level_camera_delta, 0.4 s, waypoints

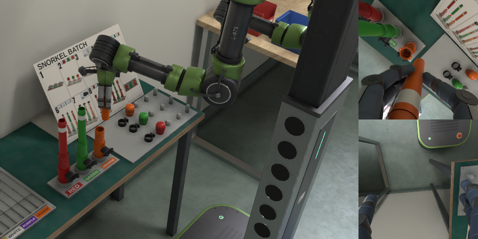R 296 1038 1737, 0 100 -1, -60 0 -80, 126, tips 0 -75 146, 12 74 147, -12 74 147. L -133 1005 1341, 0 100 -4, -1 4 100, 11, tips 0 13 143, 12 -14 146, -12 -17 146. Base. Camera 1984, 6 62 79, 99 -10 0

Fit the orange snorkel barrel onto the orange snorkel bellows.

R500500500i500500500m500500500 L485506467499502499489t500471485i500527487m500533482 B500500500
